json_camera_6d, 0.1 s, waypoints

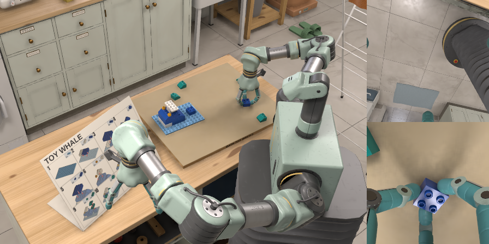R 279 -94 2051, -1 73 69, 19 68 -71, 27, tips 0 -18 144, 22 9 146, -21 8 145. L -134 211 1314, -1 73 68, 10 -68 73, 142, tips 0 82 147, 71 -41 147, -71 -41 147. Base. Camera 2253, 1 -73 -68
{"right": {"position": [0.279, -0.094, 2.051], "rotation": [0.983, -0.119, 0.142, 0.185, 0.677, -0.713], "gripper": 0.027, "thumb": [0.000, -0.018, 0.144], "index": [0.022, 0.009, 0.146], "middle": [-0.021, 0.008, 0.145]}, "left": {"position": [-0.134, 0.211, 1.314], "rotation": [-0.995, -0.073, 0.070, 0.101, -0.680, 0.726], "gripper": 0.142, "thumb": [0.000, 0.082, 0.147], "index": [0.071, -0.041, 0.147], "middle": [-0.071, -0.041, 0.147]}, "base": [0.000, 0.000, 0.000]}

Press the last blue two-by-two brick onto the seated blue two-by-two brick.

{"right": {"position": [0.274, -0.102, 2.044], "rotation": [0.984, -0.121, 0.133, 0.180, 0.675, -0.716], "gripper": 0.012, "thumb": [0.000, -0.015, 0.142], "index": [0.009, 0.004, 0.141], "middle": [-0.008, 0.005, 0.140]}, "left": {"position": [-0.135, 0.211, 1.314], "rotation": [-0.995, -0.074, 0.069, 0.101, -0.681, 0.725], "gripper": 0.142, "thumb": [0.000, 0.082, 0.147], "index": [0.071, -0.041, 0.147], "middle": [-0.071, -0.041, 0.147]}, "base": [0.000, 0.000, 0.000]}
